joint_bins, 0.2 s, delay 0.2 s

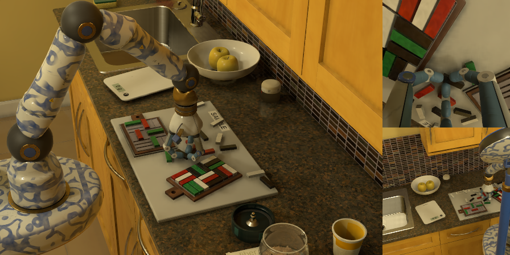R joints 8 22 11 113 -6 45 -109, 472 9 17, 0 0 -100, -43 90 0, 15, tips 0 -15 132, 14 7 133, -14 7 133. Torso joints 525. Base. Camera 12 -1372 1056, 27 79 -54, 94 -33 -1

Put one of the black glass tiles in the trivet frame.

125 122 128 129 130 133 137 21 128 128 128 128 128 128 128 128 128 128 128 128 128
